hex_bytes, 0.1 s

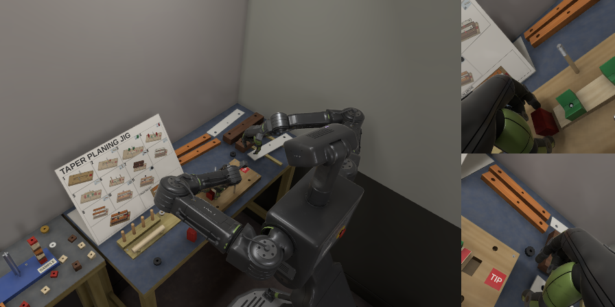R 166 1068 1174, 1 100 0, -76 0 65, 28, tips 15 17 124, 15 76 126, 6 44 74, -10 40 66, -21 39 60. L 0 1151 981, -1 100 1, 75 1 -66, 28, tips 15 -17 124, 15 -76 126, 7 -44 70, -10 -41 61, -22 -40 56. Base. Camera 1204, 5 68 73, 100 -7 0

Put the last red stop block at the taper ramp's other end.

800800800800800800B688008008008008008008008008008008008008008008008027FF7E4800800800B7780080080080080080080080080080080080080280380E800800800
